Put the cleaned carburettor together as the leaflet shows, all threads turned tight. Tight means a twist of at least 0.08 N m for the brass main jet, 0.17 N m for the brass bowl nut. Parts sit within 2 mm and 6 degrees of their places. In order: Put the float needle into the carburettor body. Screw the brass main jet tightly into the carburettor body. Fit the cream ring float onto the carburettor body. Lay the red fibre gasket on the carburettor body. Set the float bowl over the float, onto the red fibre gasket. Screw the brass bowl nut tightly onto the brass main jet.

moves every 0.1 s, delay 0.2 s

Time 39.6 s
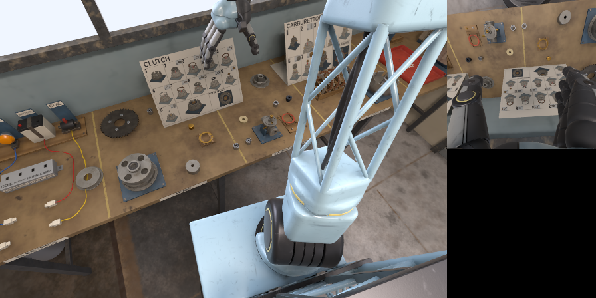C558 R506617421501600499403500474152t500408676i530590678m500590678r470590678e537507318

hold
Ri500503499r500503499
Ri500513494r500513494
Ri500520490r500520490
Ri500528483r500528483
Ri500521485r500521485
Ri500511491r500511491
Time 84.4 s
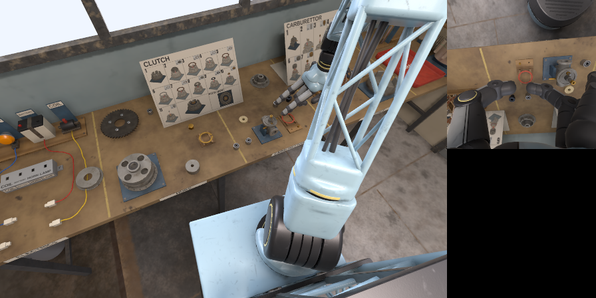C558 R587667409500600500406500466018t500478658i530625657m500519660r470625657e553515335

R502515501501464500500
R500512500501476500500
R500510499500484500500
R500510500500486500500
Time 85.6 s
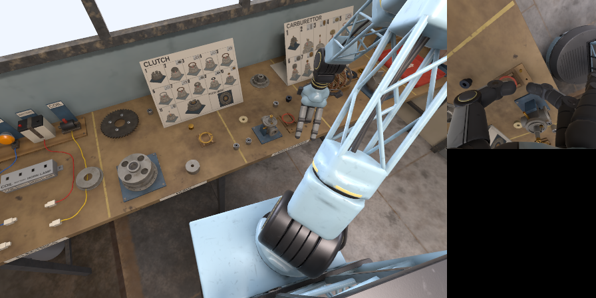C558 R589689409500600500485500401018t500478658i530625657m500519660r470625657e583527341

R500518499e514512507
R500512499e510508505
R500507500
hold
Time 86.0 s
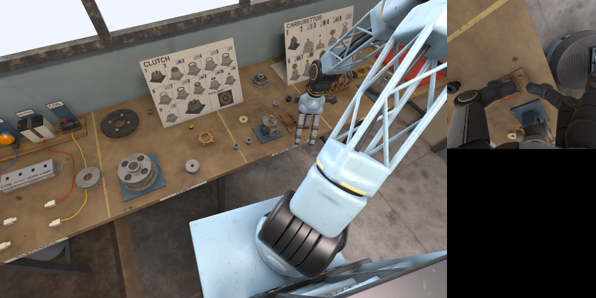C558 R588697409500600500488500401018t500478658i530625657m500519660r470625657e588532344

hold
R500501500
R500509500e507507503
R500517500e514513506
R500518500e513513507
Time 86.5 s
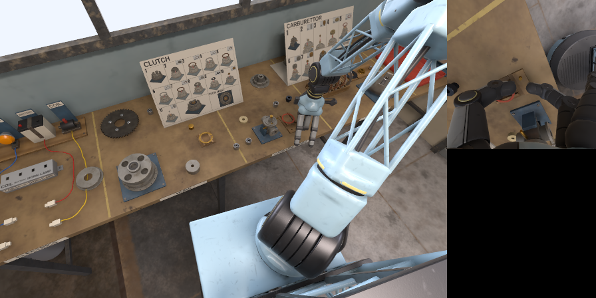C558 R589699409500600500488500401018t500478658i530625657m500519660r470625657e589533345

R500513500e508510506
R499507499
R500502500
R500500500
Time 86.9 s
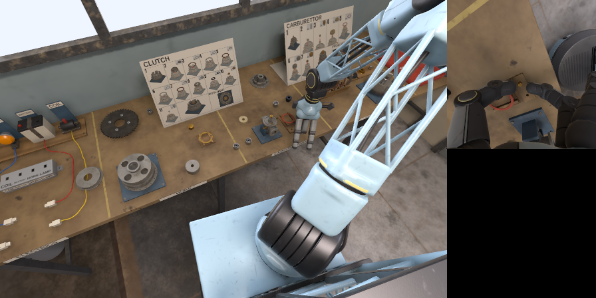C558 R588705409500600500488500401018t500478658i530625657m500519660r470625657e594538347

hold
Rt500503500m500498500
Rt500506500m500494500
hold
Rt500505500m500494500
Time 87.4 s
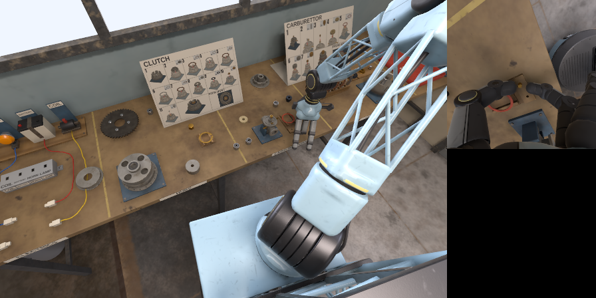C558 R589706409500600500488500401013t500480658i530625657m500517661r470625657e594539348

Rt500504500m500494500
Rt500504500m500494500
Rt500499499m500498499
Rt500501498i500498502m500497497r500498502
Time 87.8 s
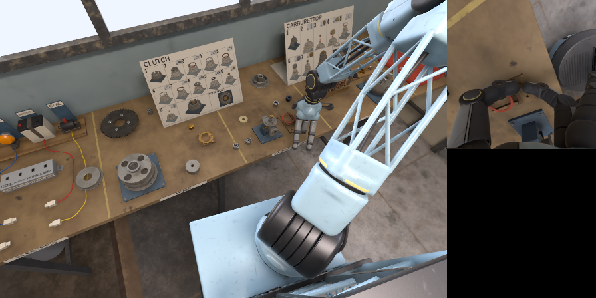C558 R589706409500600500488500401003t500485658i530625657m500511661r470625657e594539348

Rt500502498i500493506m500496497r500493506
Ri500493506r500493506
Rt500503499i500492506r500492506
Ri500492506r500492506
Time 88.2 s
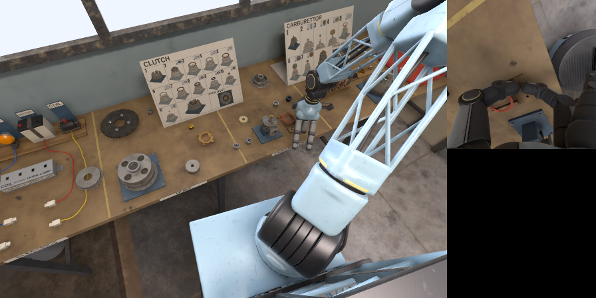C558 R589706409500600500488500401001t500485658i530621660m500509659r470621660e594538348

Ri500492506m500496498r500492506
R500499500i500492505r500492505
R500491500i500492505r500492505e506497491
R499480500i500493504r500493504e510492483
